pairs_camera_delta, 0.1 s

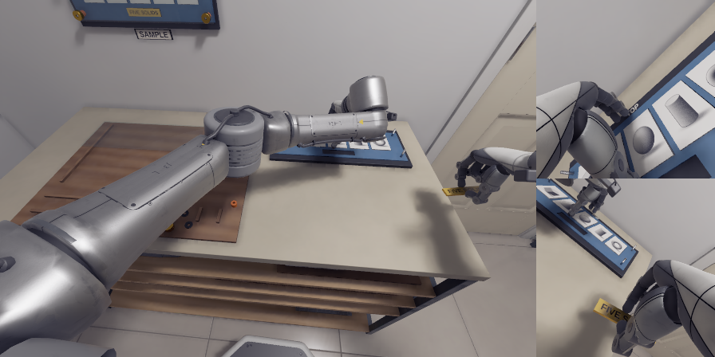R 448 27 527, 0 67 75, 0 -75 67, 5, tips 17 36 123, 19 65 124, 7 48 70, -11 46 62. L 220 -148 766, -18 61 77, -7 77 -63, 89, tips 10 2 134, 26 -104 135, 7 -103 136, -11 -44 71. Base. Camera 515, 0 -67 -75

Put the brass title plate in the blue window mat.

R: position x=-30 y=-21 z=+22 rotation rx=+0.0 ry=+0.6 rz=+0.5 grip=-5 thumb thumb_x=-1 thumb_y=+6 thumb_z=-2 index index_x=+1 index_y=-6 index_z=-2 middle middle_x=+0 middle_y=+0 middle_z=+0 ring ring_x=+0 ring_y=+0 ring_z=+0 | L: position x=-18 y=-18 z=-24 rotation rx=-0.3 ry=+0.1 rz=-0.1 grip=+1 thumb thumb_x=+0 thumb_y=-1 thumb_z=+0 index index_x=+0 index_y=+0 index_z=+0 middle middle_x=+0 middle_y=+0 middle_z=+0 ring ring_x=+0 ring_y=+0 ring_z=+0 | base forward=+0 left=+0 turn_left=+0.0
